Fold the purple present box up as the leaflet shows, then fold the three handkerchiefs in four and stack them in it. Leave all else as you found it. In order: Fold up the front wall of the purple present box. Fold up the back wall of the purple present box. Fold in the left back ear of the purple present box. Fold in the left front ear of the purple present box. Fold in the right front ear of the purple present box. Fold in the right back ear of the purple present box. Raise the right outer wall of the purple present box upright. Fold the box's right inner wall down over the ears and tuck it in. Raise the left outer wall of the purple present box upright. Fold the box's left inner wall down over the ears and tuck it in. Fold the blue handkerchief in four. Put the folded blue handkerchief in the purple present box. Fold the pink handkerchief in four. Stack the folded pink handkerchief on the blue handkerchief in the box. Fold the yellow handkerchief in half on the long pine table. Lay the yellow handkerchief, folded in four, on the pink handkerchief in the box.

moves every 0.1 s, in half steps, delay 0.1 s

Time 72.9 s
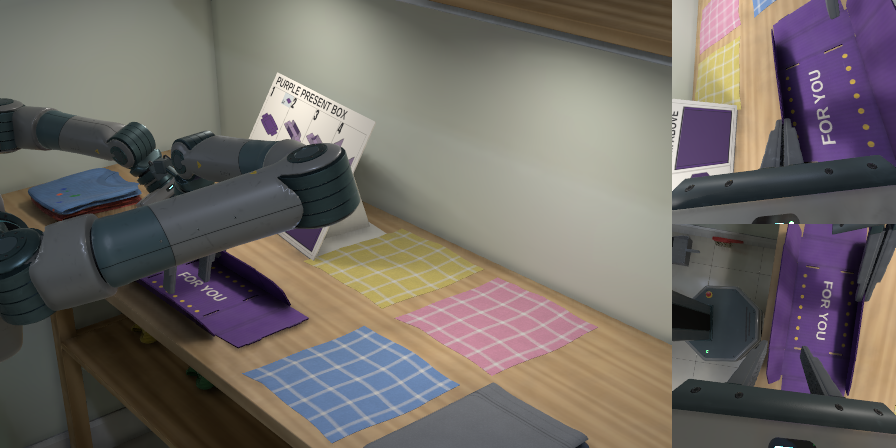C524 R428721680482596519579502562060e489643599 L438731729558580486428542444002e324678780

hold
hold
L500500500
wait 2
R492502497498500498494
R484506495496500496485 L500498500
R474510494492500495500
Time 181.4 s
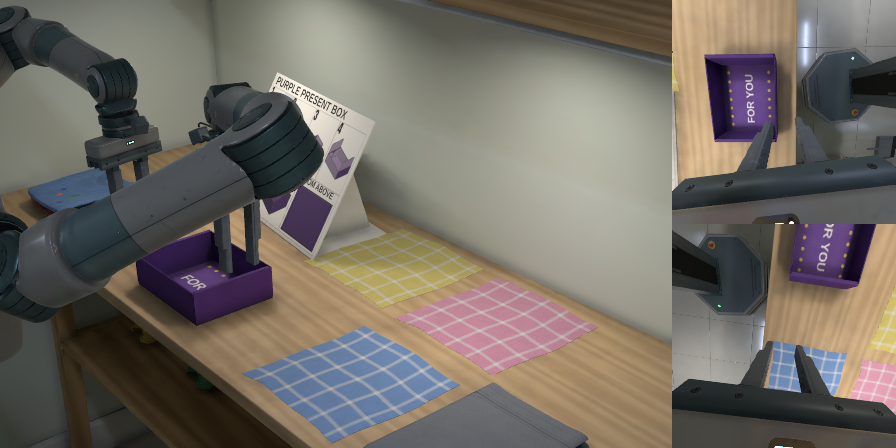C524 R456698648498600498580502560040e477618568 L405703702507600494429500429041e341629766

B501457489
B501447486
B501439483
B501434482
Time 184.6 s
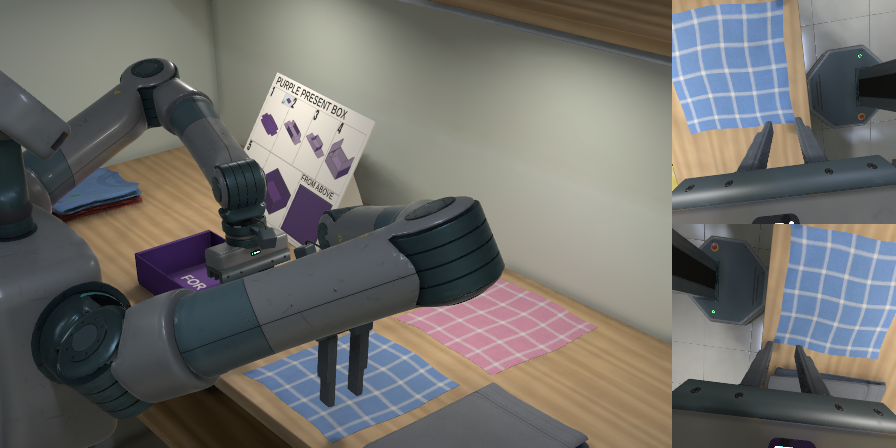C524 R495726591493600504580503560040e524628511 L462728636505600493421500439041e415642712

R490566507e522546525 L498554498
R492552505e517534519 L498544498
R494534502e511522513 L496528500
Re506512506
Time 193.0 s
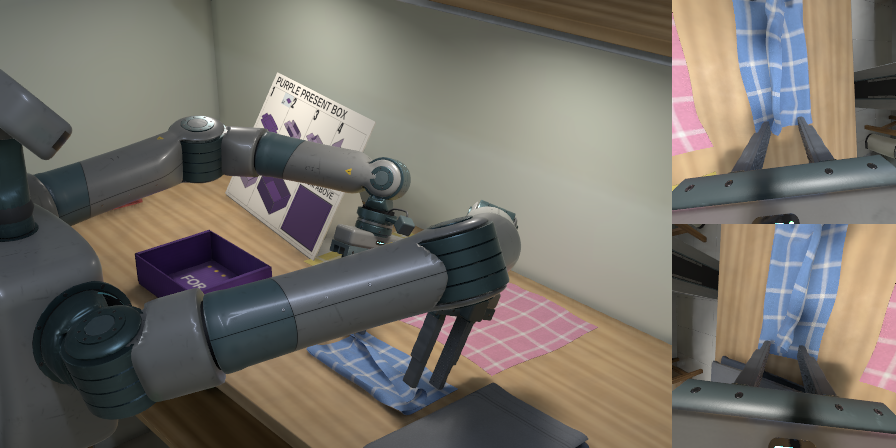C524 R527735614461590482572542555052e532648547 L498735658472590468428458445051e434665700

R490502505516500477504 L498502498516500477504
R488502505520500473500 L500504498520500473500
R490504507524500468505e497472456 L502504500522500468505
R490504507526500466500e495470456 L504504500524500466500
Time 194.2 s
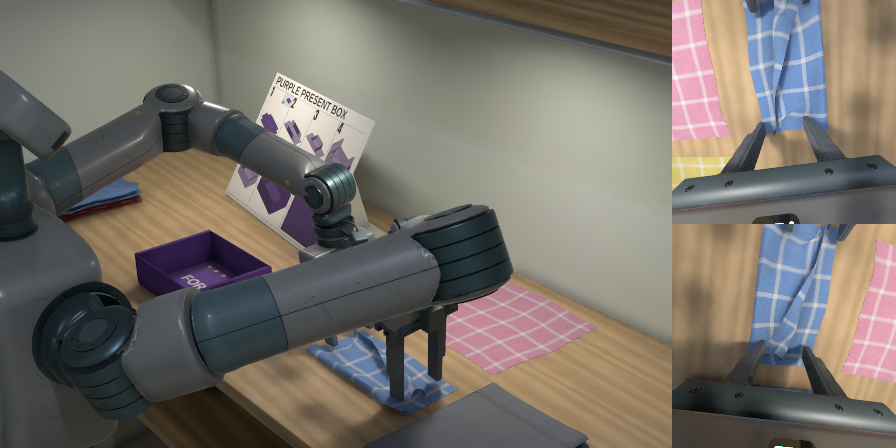C524 R525738617501599511580492560068e530638531 L500737659511599497420507440068e424653708

R517500517 L513500511
R523498518 L517500515
R525496520 L519498515
R528496522 L519498517
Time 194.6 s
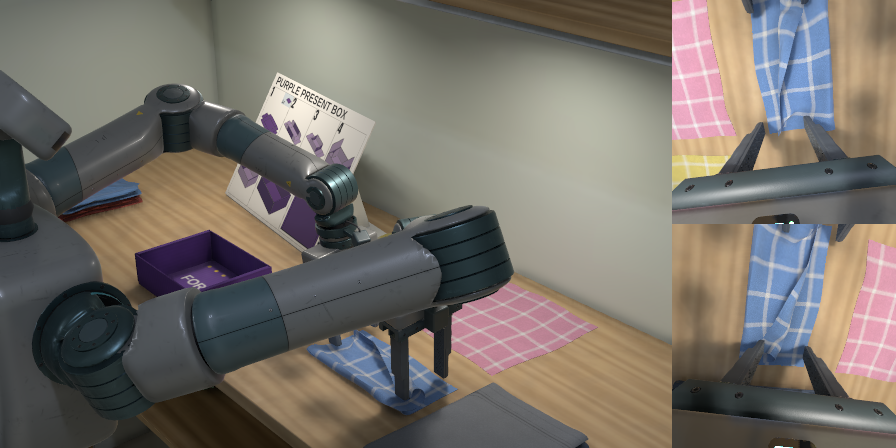C524 R528738619502599512580491560071e531639532 L502737660512599499420509440071e424653708

R528494522 L519498517
R528494522 L519496517
R525494520 L519496515
R523492518 L517494513
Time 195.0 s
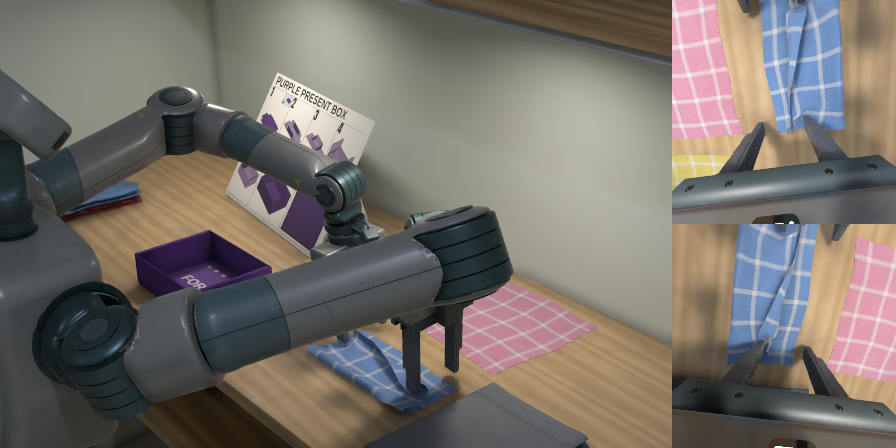C524 R532738622502599512580491560071e531640534 L505738663512599498420509440071e425654707

R519492517 L513492511
R513492511
hold
L500496502
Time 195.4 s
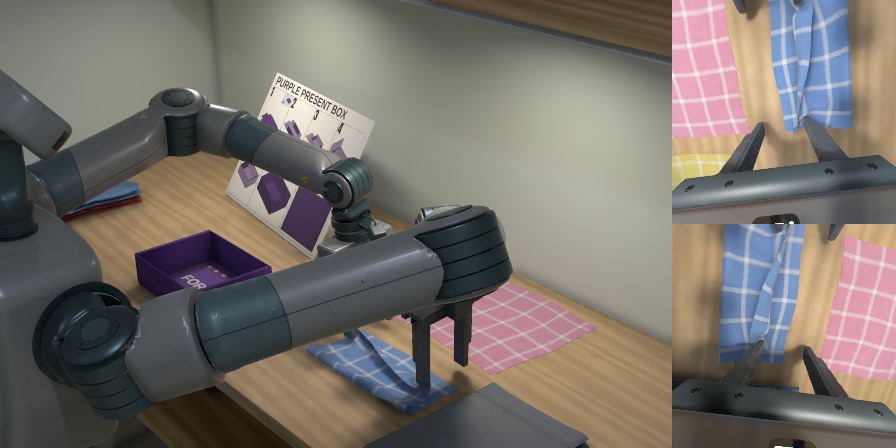C524 R536737625502599512580491560071e531640537 L508737665512599498420509440071e426654706

hold
hold
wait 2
R498504500 L500504504
R502510500 L503508508
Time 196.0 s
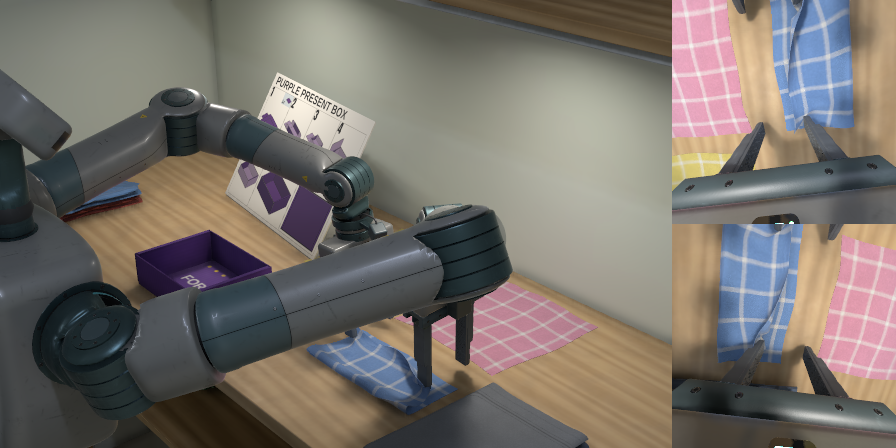C524 R536736625502599512580491560071e531640537 L508737665512599499420509440071e426654706

R508512503e501506514 L507510514
R515510507 L511510517
R521504511 L515506519
R527500510 L517504521
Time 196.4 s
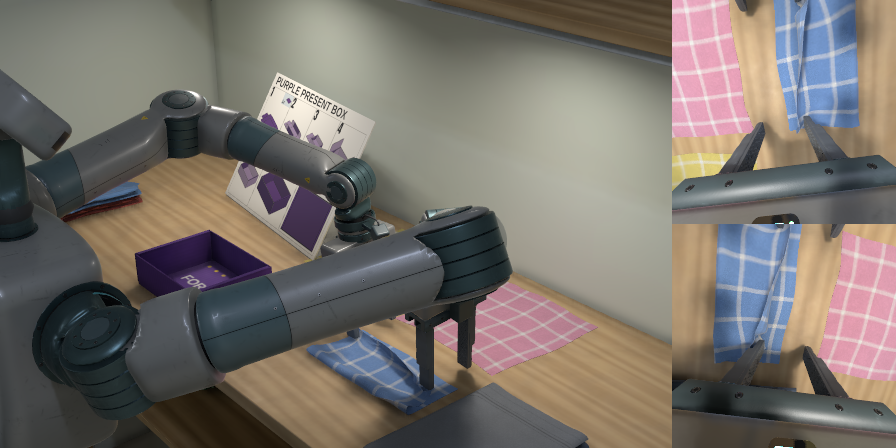C524 R538738626502599512580491560071e531641538 L509738667512599499420509440071e426655706

R531500512 L519500521
R531498512 L521498521
R529496514 L521496521
R527494514 L521494519
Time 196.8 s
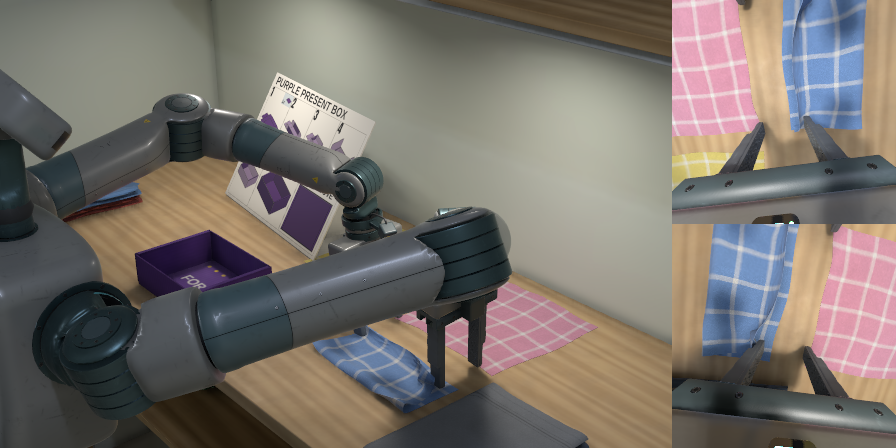C524 R542739628502599512580491560071e531642540 L512739670512599498420508440071e428657705

R525488512 L517488517
R523480508 L513480515
R518464505 L509466513
R514456503 L505456512
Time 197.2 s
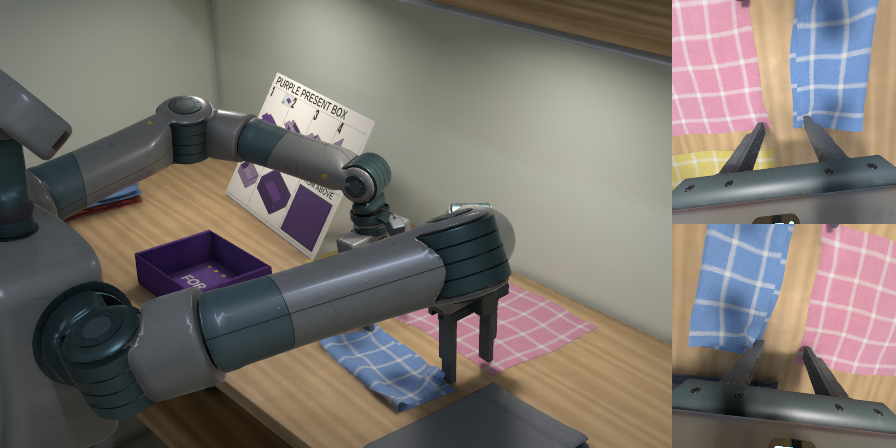C524 R547738630502599512580491560071e531643541 L516738673512599498420509440071e429657704

R508462501 L503462508
hold
hold
R498496500
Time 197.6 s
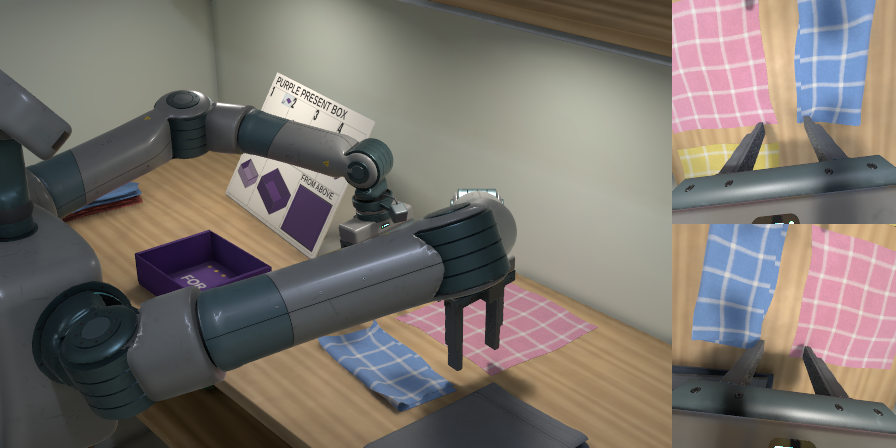C524 R549732630502599512580491560071e531642541 L517732674512599499420509440071e429655704

hold
hold
hold
R498494500498508500500 L492496497500508500497
R498494500498516502497 L490494495502516500500
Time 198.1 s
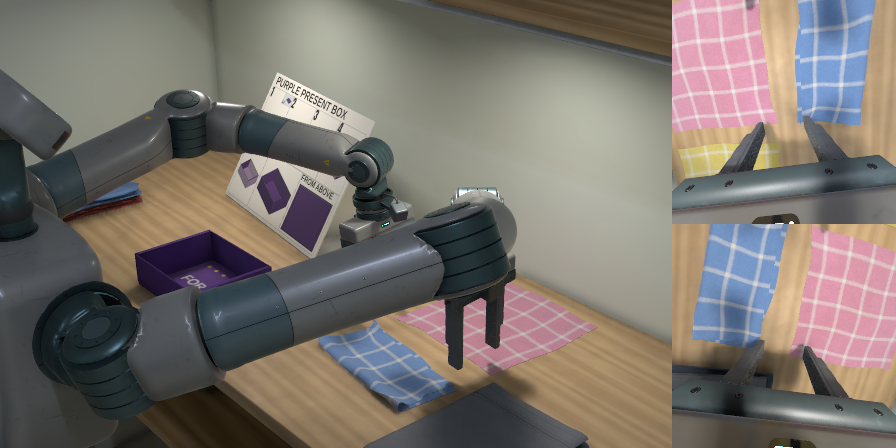C524 R549732630502599512580491560071e531641541 L517732674512599499420509440071e429655704

R498492500496522502500 L485492493502522500500
R496492500496526502500 L483490491504526500500
R496490500496528502500 L481490489504528500500e494490502
R498490498496530502497e495492520 L479490487506528500496
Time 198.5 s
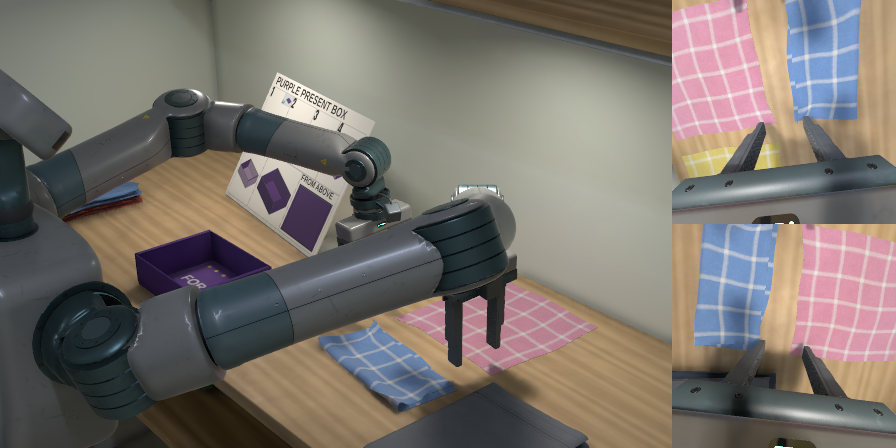C524 R549731630502599511585493552068e531640542 L515731674512599498415509448068e428654705

R498490498496532502500e495492522 L477490486506530500500
R498492500494534504500e494490524 L475490484506532502500
R498492500494538504500 L473490484506536502500
R498492500494540504495 L471490482506538502496
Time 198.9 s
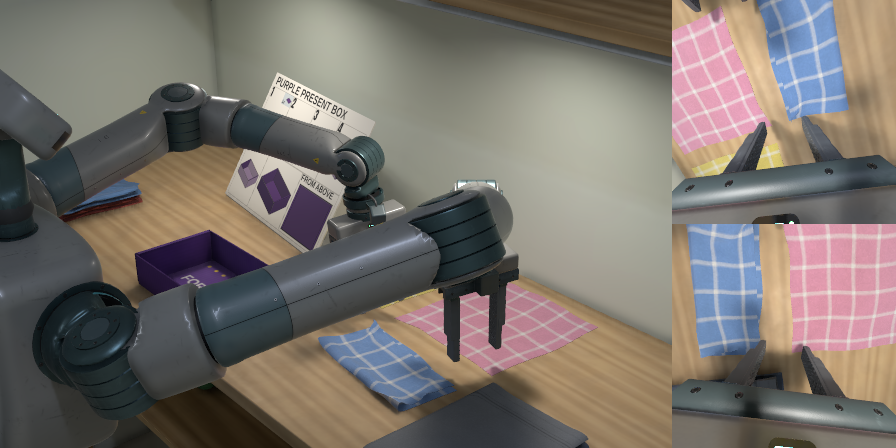C524 R549730630502600509592495539065e530638544 L513730672512599500409511461064e427652705

R498492500494542504500 L467492480506540502500
R496490500494544504497 L464492478506542502497
R496492502492546505500 L462494476508544501500
R492494507492548505497 L462494476508546501497
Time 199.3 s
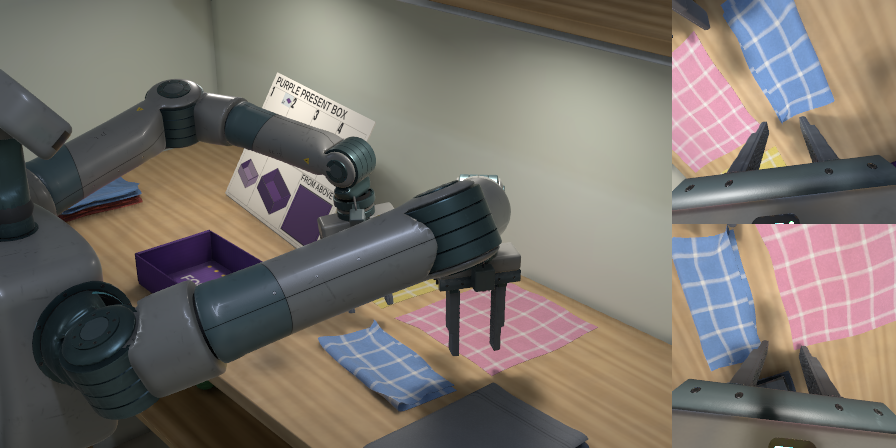C524 R549729630500600505599499515057e529637547 L508729668511599501402511484057e425650706

R489496515492550505500 L462496476508548501500
R485498521492552505497 L462496476508548501497
R482498525492552505500 L462498476508550501500
R480498529492552505496e493516547 L462498476508550501496
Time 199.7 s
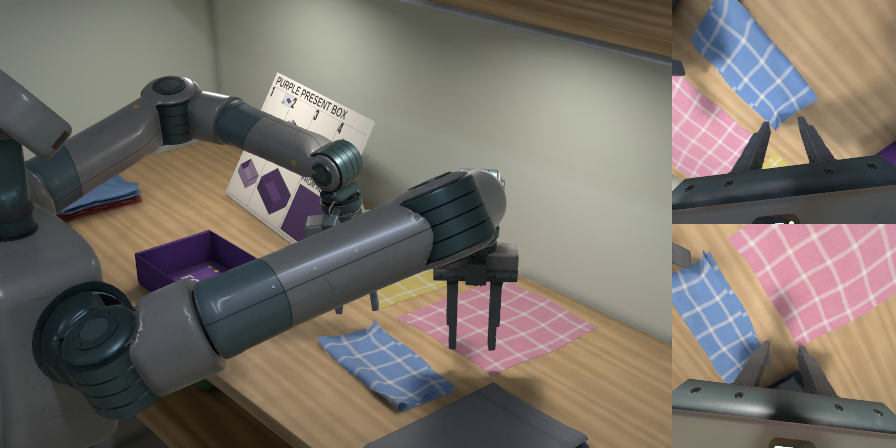C524 R548729632498600501599502488051e527636552 L502728665511599503401511510051e423649708

R476498536492550505500e491518549 L464498476508550501500
R473498540494550504497e492520553 L466498478508548501497
R469498546494550504500 L471498480508548501500
R461498549494548504497 L471498482508546501496
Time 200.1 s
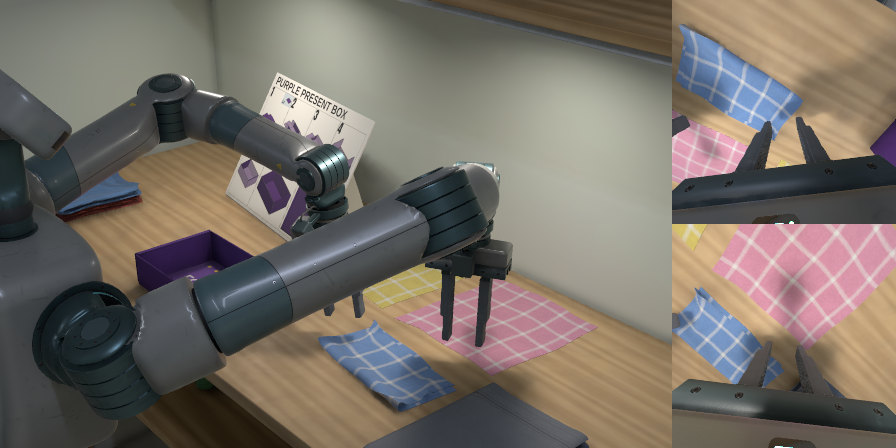C524 R545729637495600497592503460044e526637560 L497728661511599504408509537044e422648709

R457498553494546504500 L475498484506546502500
R452498555494542504497 L477500486506542502497
R448498556494540504500 L479502487506540502500
R442498556494538504497 L481504489506538502500
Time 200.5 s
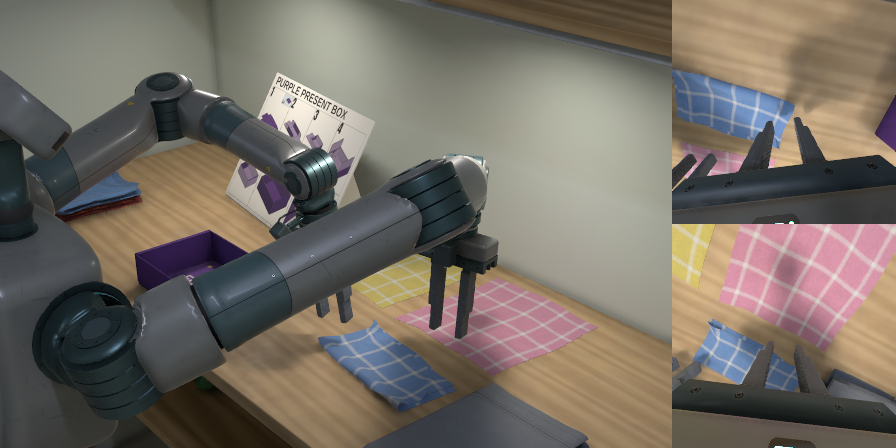C524 R539729645492600496578504438038e523638568 L493728659512599505420507559037e421648709

R437498552494536504500 L483506489506536500500e498500502
R433498551496534504497 L485508491506534500495
R433500547496530502500 L487510493506530500500
R433504543496528502500 L492512495504528502500
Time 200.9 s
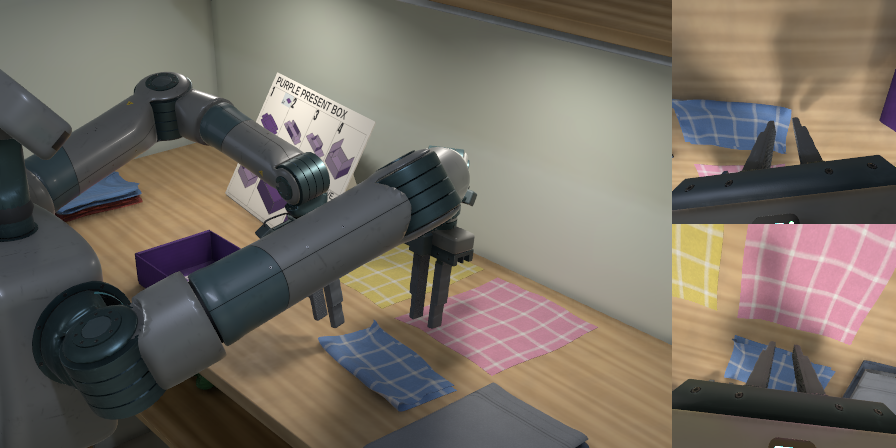C524 R530729654488599494564503423032e519638577 L490729657513599506434504575032e420648710

R434508537496526502500 L496514498504526502500
R438512532496526504496 L498516498504526502496
R442516528 L500516498504522500500
R447518524500510502500e482506531 L498514498504516500500
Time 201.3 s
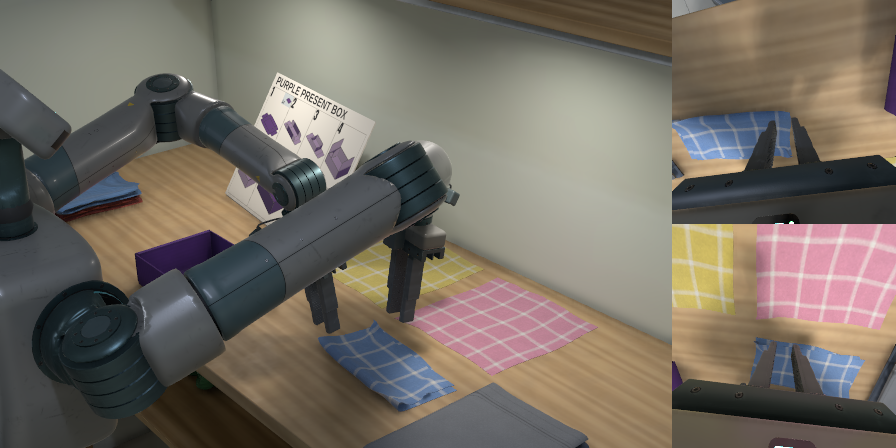C524 R519730661486599494552502414028e516638584 L490732657513599507446502584028e420649710

R451520521 L498514498
R457520517 L498512498
R463520517 L500514498
R469520512500500500496 L500514498500500500496
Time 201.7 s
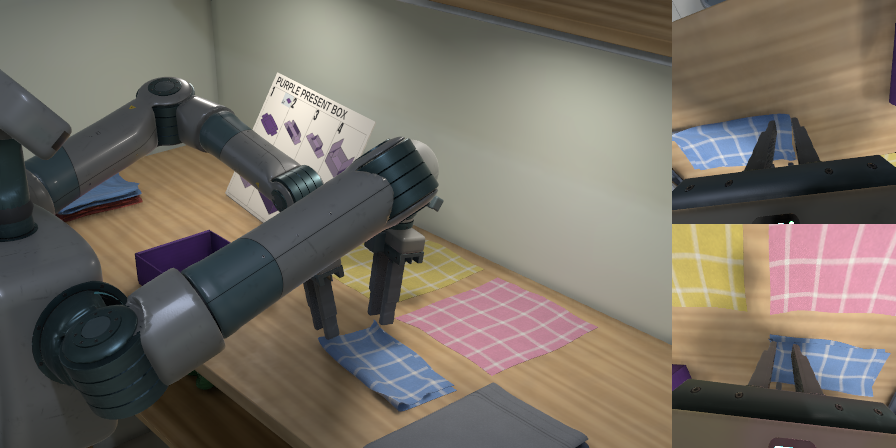C524 R512733664485599495548502412028e513638588 L489734657514599507452500587028e421650710

R478520507 L500514500
R488518503 L498512500
R494512500
hold
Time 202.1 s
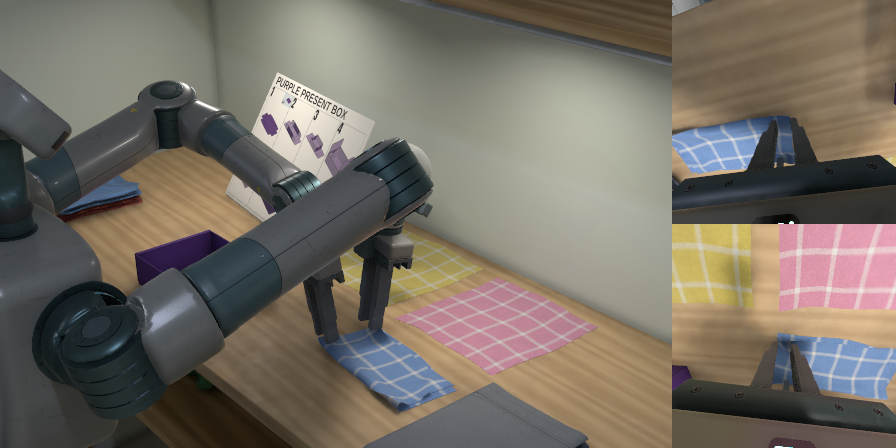C524 R508737666485599494548502412024e512639590 L490737657514599507452500587024e421652710

hold
hold
hold
L500498498
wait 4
R500498498 L500498496
hold
hold
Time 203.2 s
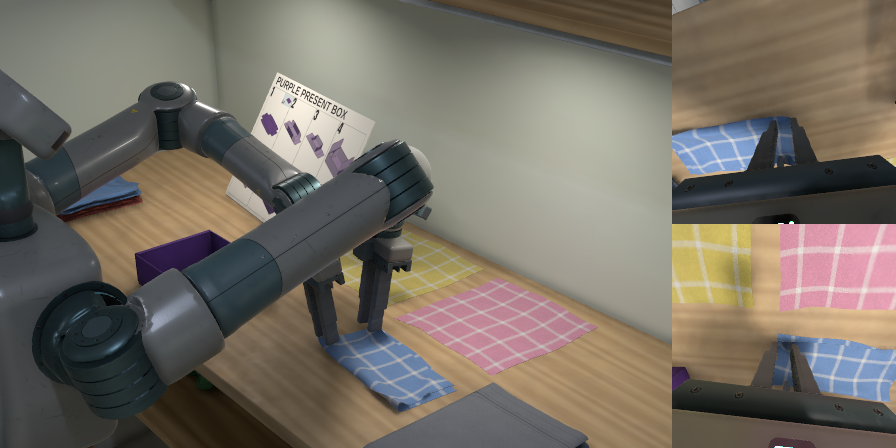C524 R508738666485599494548502412024e512640590 L490737657514599507452500587024e421652710

hold
hold
R500502496498500498497 L504504500500502500500
R502506494496500496496 L508508499
R502512494 L508514499
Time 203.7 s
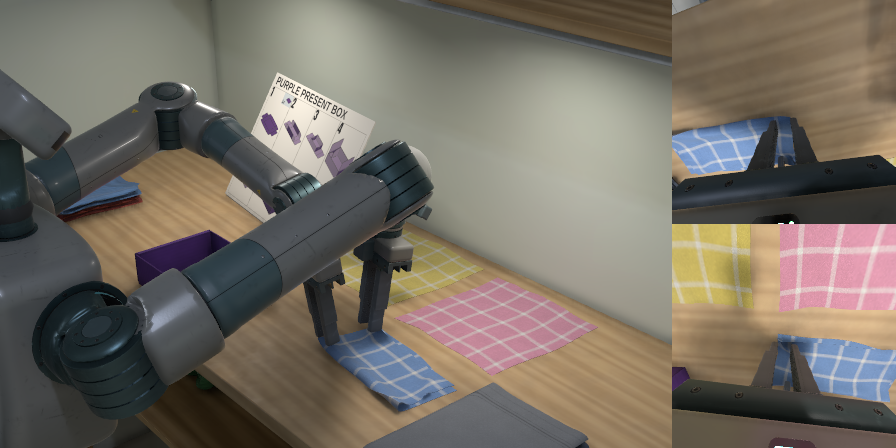C524 R508738666485599494548502412021e512640590 L490737656514599507452500588024e422653710

R502512494 L504514500
R500510496 L502510500500500500497
L500504498
R498500498500500500503
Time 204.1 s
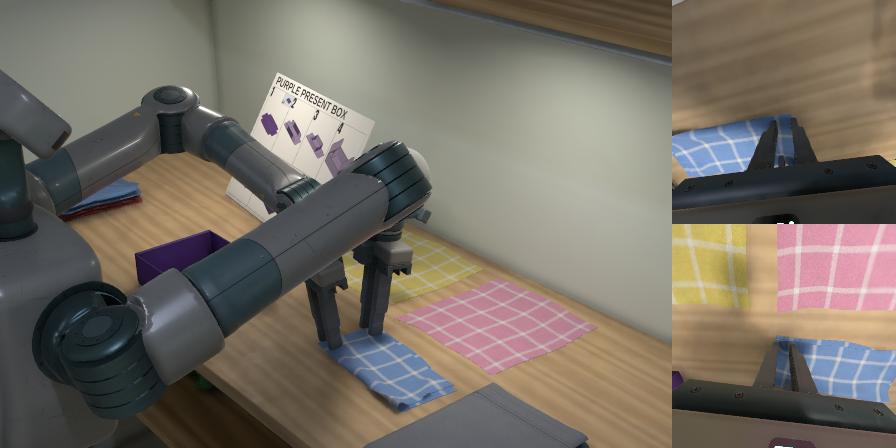C524 R508740666486599493548500412020e512641591 L491740657513599507452500588024e422654709

L498500498502500500508
R500500498500500500494 L500500498500500500492
hold
hold
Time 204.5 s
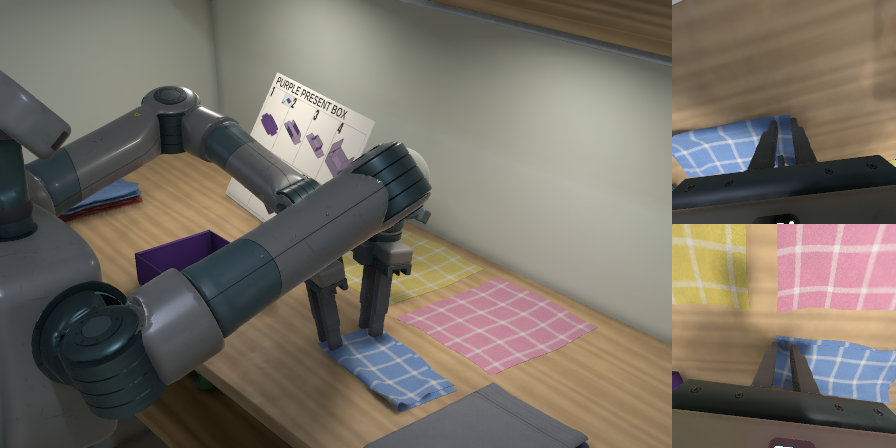C524 R508740666486599493548500412023e512641592 L491740657513599507452500588023e423654709

hold
R498500498500500500495 L498500500500500498495
hold
hold
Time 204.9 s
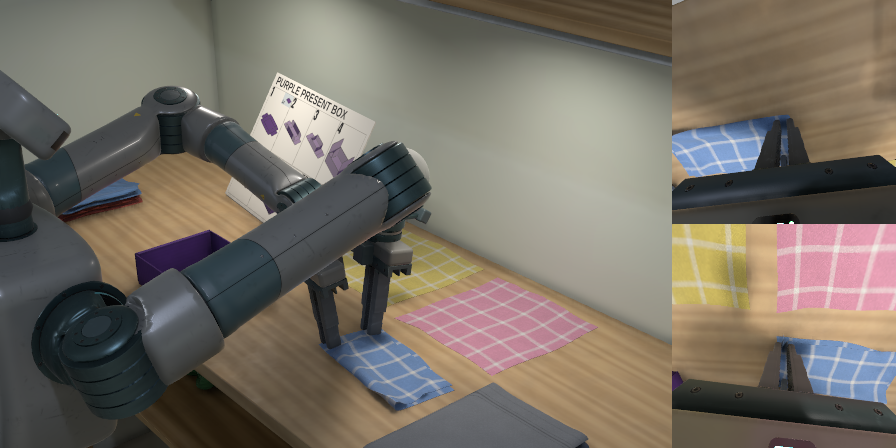C524 R508740666486599493548500412011e512641591 L491740656513599507452500588011e422654709

hold
hold
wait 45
R500500498500500500496 L500500498500500500497
L500500498500500500504
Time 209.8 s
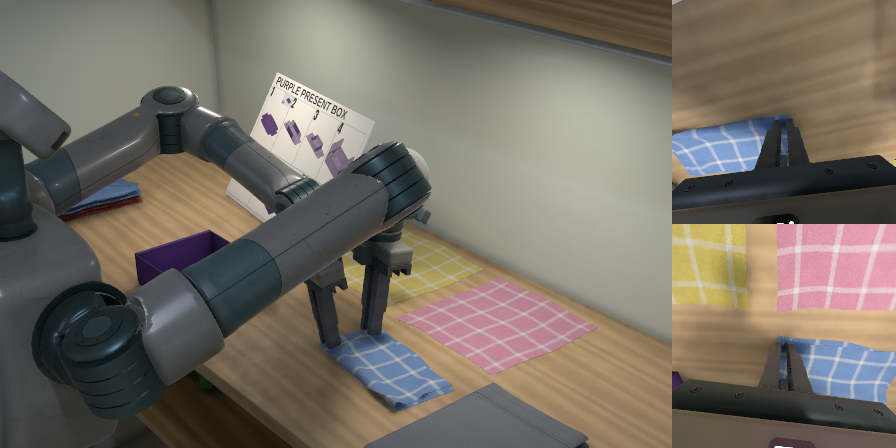C524 R508740666487599493548500412011e512641592 L491740657514599507452501588011e422654710

hold
hold
R498500498500500500497 L498500498500500500495
hold
hold
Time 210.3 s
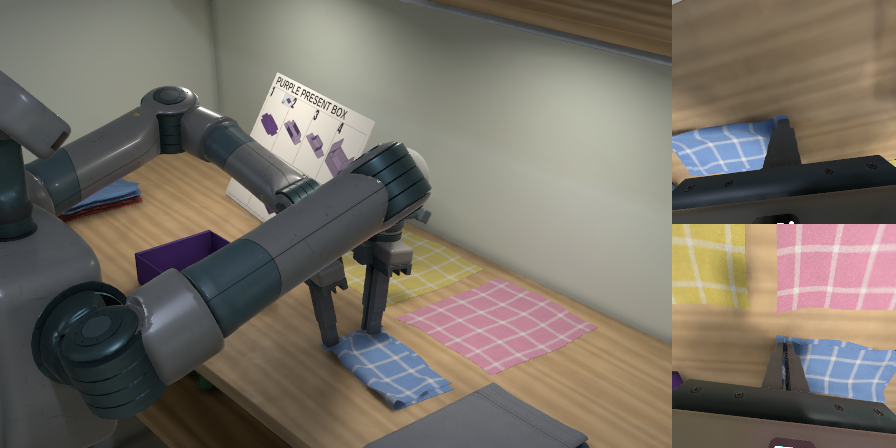C524 R508740666486599492548500412006e512641592 L491740657514599507452501588000e422654709

hold
R500500500502502500510 L500496498500500500509
R500496500502502500519 L500492498500500500519
R502494498500500498500 L500490496
R502490496500500496515 L502490494500500496518
